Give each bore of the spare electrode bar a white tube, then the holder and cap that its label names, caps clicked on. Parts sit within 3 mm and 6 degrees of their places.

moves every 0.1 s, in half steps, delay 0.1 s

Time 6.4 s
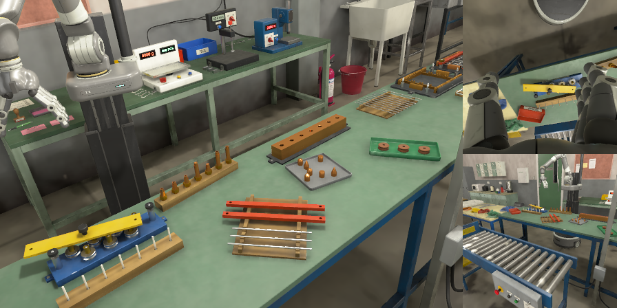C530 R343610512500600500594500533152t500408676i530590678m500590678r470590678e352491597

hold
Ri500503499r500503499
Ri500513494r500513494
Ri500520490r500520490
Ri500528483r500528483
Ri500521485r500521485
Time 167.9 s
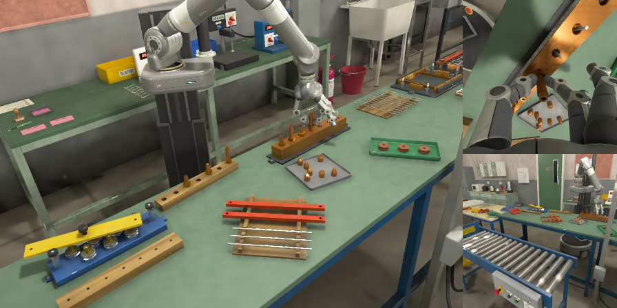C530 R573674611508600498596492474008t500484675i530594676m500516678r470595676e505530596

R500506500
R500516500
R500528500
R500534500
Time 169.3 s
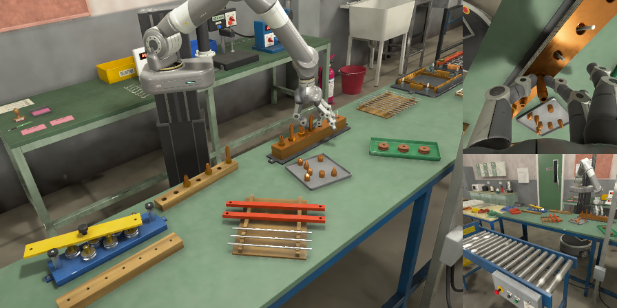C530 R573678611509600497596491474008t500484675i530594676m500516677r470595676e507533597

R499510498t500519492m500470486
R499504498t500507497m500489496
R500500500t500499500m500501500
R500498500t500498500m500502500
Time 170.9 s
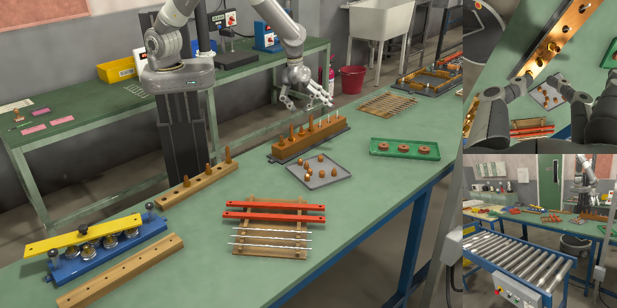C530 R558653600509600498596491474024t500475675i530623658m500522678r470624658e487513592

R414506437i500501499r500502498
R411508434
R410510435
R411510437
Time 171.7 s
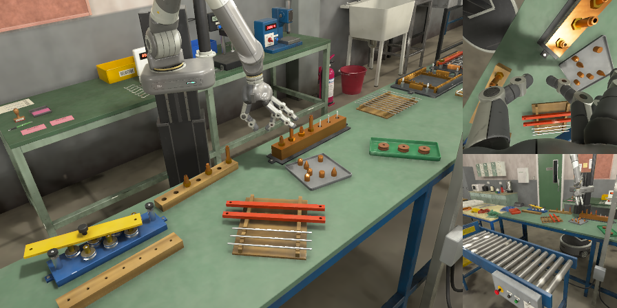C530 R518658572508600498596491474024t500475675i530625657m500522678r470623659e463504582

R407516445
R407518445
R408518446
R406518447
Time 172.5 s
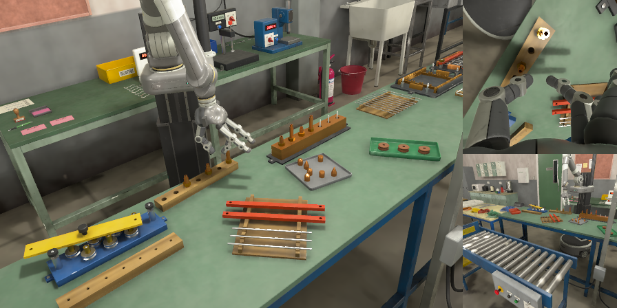C530 R478665550508600498596491474024t500475675i530625657m500522678r470623659e438505571

R406522450500500503500
R410524452e431524474
R420522455e432526478
R441520467e454520484
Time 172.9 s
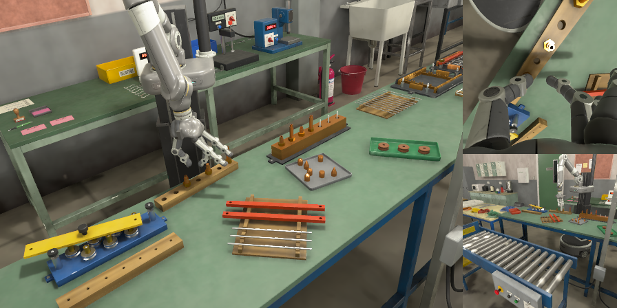C530 R455671538507600498596492474024t500475675i530625657m500522678r470623659e422510565

R462516479e477514489
R483508490e494506495
Re503500498
hold
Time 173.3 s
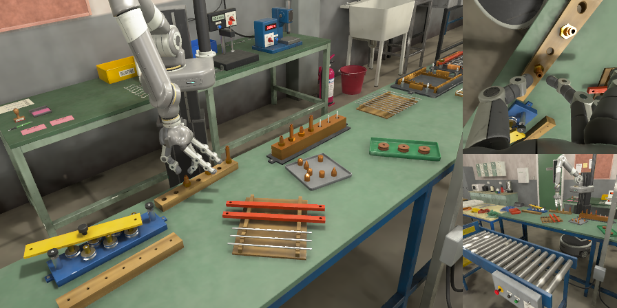C530 R447674534507600498596492474024t500475675i530625657m500522678r470623659e415514563

R500500500500500500500
hold
hold
R502508499
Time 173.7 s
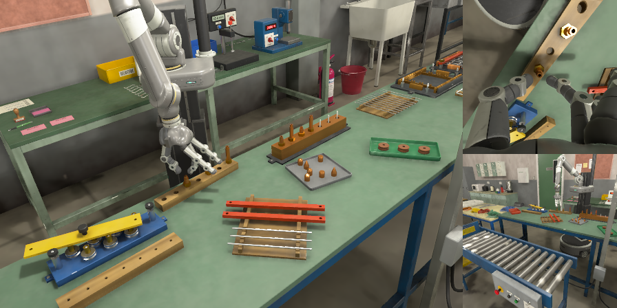C530 R447674534507600498596492474024t500475675i530625657m500522678r470623659e415514562

R502520499
R500532500
R501538502t500503500m500496500r500502498
R500534500
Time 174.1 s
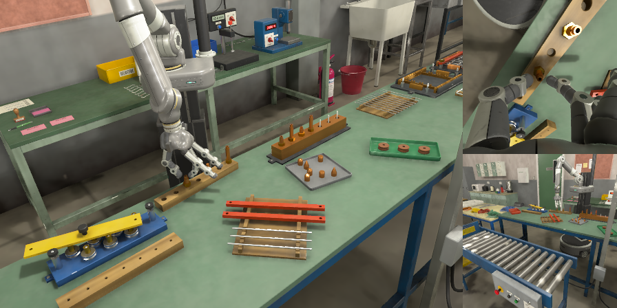C530 R447679534507600498596493474024t500475675i530625657m500522678r470623659e417517559

R500524500t500504500m500496500
R500510500t500504500m500495500
R500502500
Rt500503501m500495500
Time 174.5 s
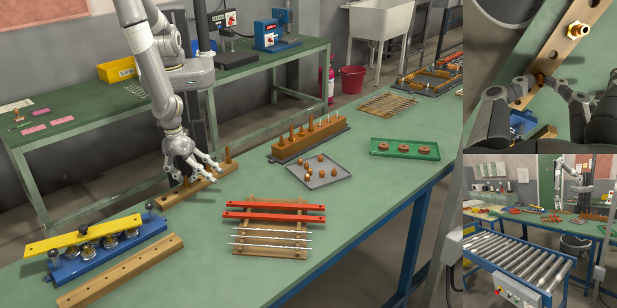C530 R448683534507600498596492474016t500479675i530625657m500518678r470622659e421520555

Rt500500501m500499500
Rt500508497i500497503m500486494r500501499
Rt500517492i500493506m500472486r500498502
Rt500525488i500493506m500463479r500494505
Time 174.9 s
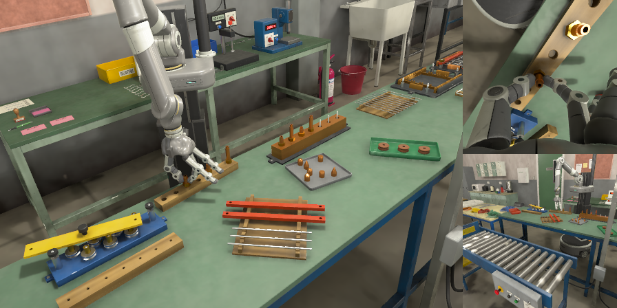C530 R448683534507600498596492474010t500480676i530623658m500514677r470621660e421520555

Rt500524488i500492506m500465480r500492506
R500490500t500524488i500492506m500464479r500492506
R498470501i500492506r500494504
R498450501i500492505r500498501
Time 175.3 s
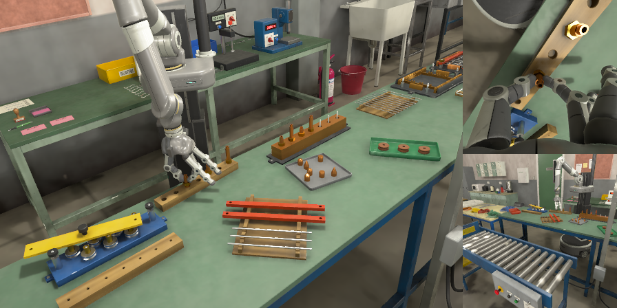C530 R448682534507600498596493474008t500482675i530613666m500514677r470609669e421520556

R500434500t500523489i500492505
R514430509i500492505r500503498
R538436521i500492505
R563446535i500493504r500504497
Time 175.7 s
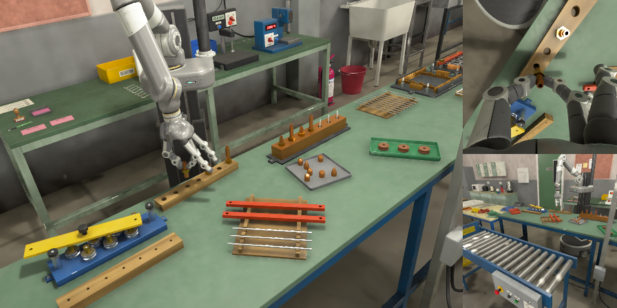C530 R450667535507600498596492474008t500482675i530604672m500514677r470604673e414511566

R579456543
R587462547
R593466548
R594470550
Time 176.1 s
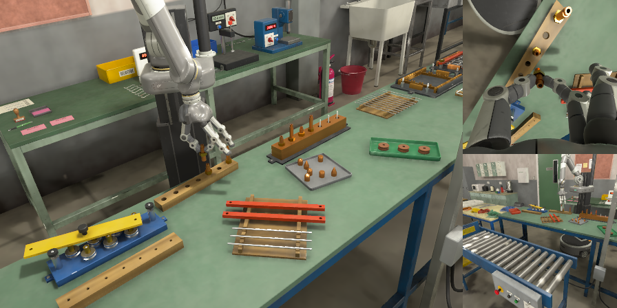C530 R468658545507600498596493474008t500482675i530598675m500514677r470602674e423503574

R594474550
R594476550
R594478550
R594480550
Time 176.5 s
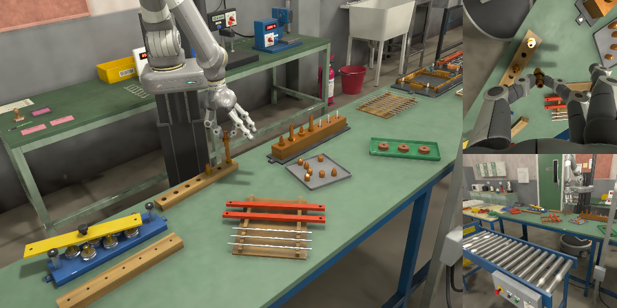C530 R489652556507600498596493474008t500482675i530598675m500514677r470602674e436499580

R592482551
R594482553
R593484555
R593486558
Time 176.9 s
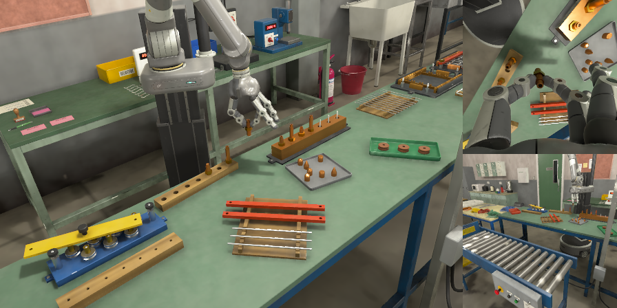C530 R510648567507600498596493474008t500482675i530598675m500514677r470602674e447499583

R593486558
R590488558e550516503
R590490561
R588492562
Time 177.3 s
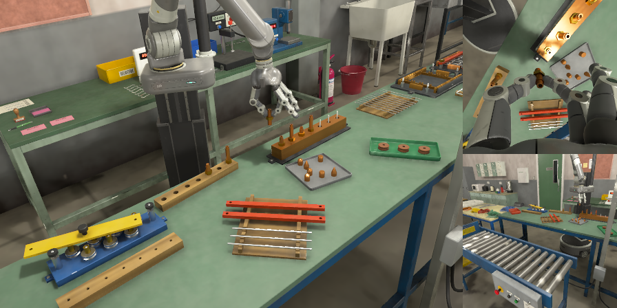C530 R529645579507600498596493474008t500482675i530598675m500514677r470602674e460502585

R588494565
R588496565
R588498565
R586502566
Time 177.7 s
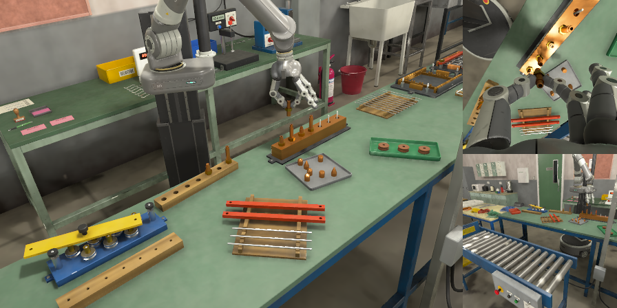C530 R551644595507600498596493474008t500482675i530598675m500514677r470602674e473506587

R586506566
R586510566
R585516564
R578528559
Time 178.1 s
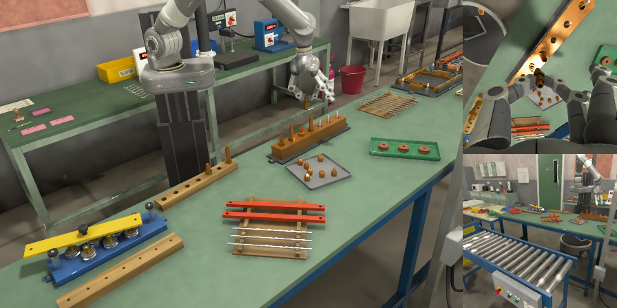C530 R571646610506600498596493474008t500482675i530598675m500514677r470602674e489515592

R571542552
R553546538
R529542519e532538503
R508528504
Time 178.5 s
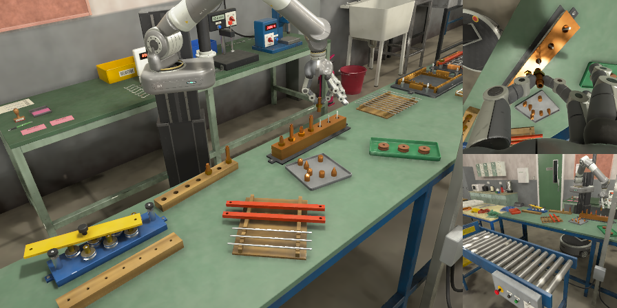C530 R585655620506600498596493474008t500482675i530598675m500514677r470602674e503527598

R500510500
hold
R500498500
hold
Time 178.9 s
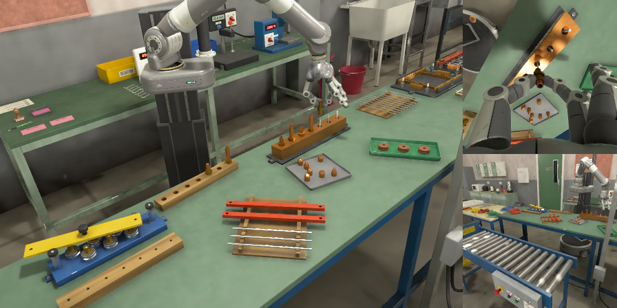C530 R585658620507600498596493474008t500482675i530598675m500514677r470602674e505530598

R498508497
R499522498499500498500
R500532500
R500536500
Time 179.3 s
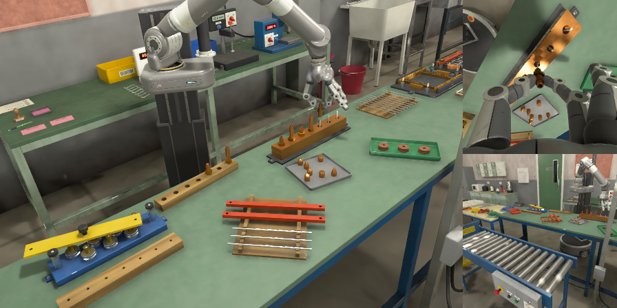C530 R585661620508600498596492474008t500482675i530598675m500514677r470602674e506531598

R499538498
R499538498
R500538500
R500530500
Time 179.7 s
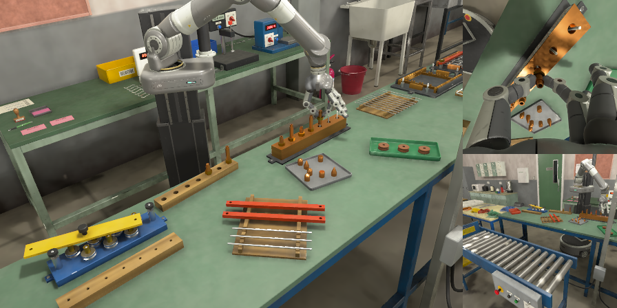C530 R585669620508600498596492474008t500482675i530598675m500514677r470602674e509535598

R498518501
R498508501
hold
hold
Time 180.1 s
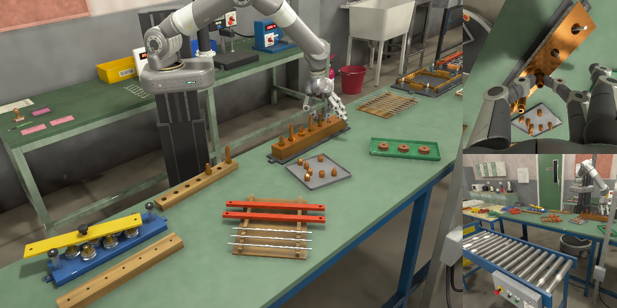C530 R585674620508600498596492474008t500482674i530598675m500514677r470602674e511538598

R499502498
R499510498
R499524498
R500534500
R500538500
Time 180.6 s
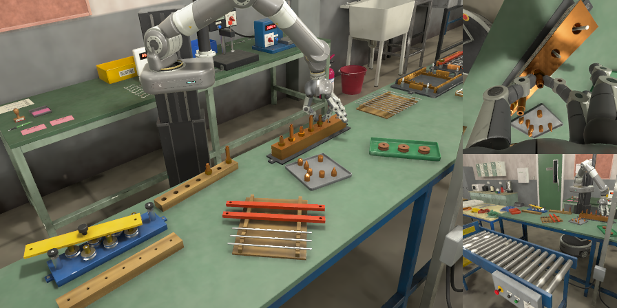C530 R585676620508600498596492474008t500482674i530598675m500514677r470602674e512539598

R499532498
R499528498500500500500
hold
hold
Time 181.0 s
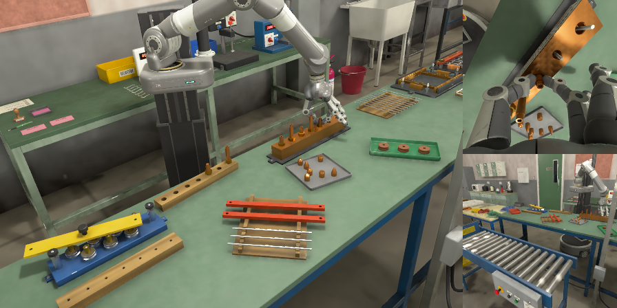C530 R585678620509600497596491474008t500482674i530598675m500514676r470602674e513541598

R500518500
R500510500t500518493i500499500m500472486r500505497
R500504500t500506498m500490496r500502499
R500500500t500499500i500501500m500501500r500501500
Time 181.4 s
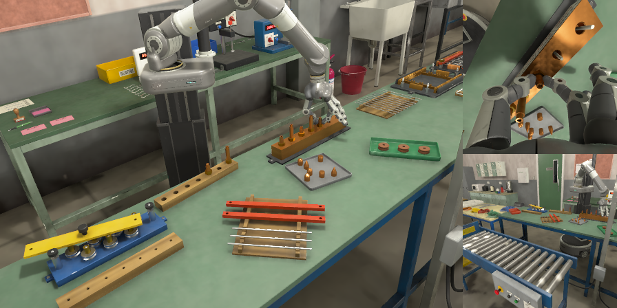C530 R585678620508600497596491474009t500482674i530597675m500514677r470603674e512541599

R500498500t500498500i500501500m500502500
R500496500t500497500m500502500
R500480500m500502500r500498501
R497460500t500497500i500505497m500504500r500503499
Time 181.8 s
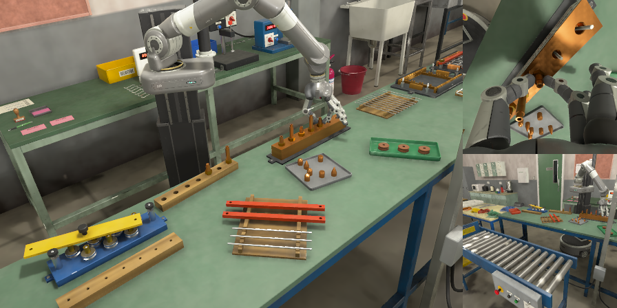C530 R585677620508600497596492474015t500479675i530599675m500517677r470602674e512540598

R487442492t500498500r500502499
R474430485t500499500i500511493m500503500r500510494
R447438469t500499501i500515490m500503501r500513491e447442472
R425454456i500516489r500510493
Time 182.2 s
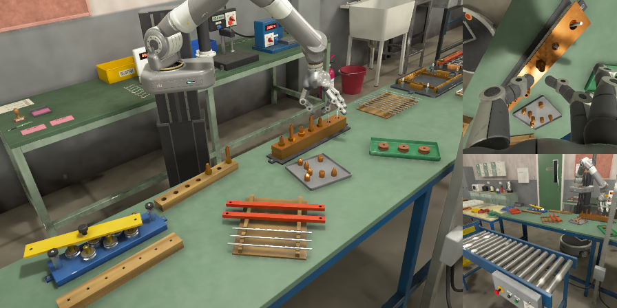C530 R581664617509600497596491474020t500477675i530607670m500520677r470607671e506531597

R411470447t500499501i500513490r500513490
R407480445i500508493m500501500
R405490446i500505496m500501500r500508493
R405496446i500503497
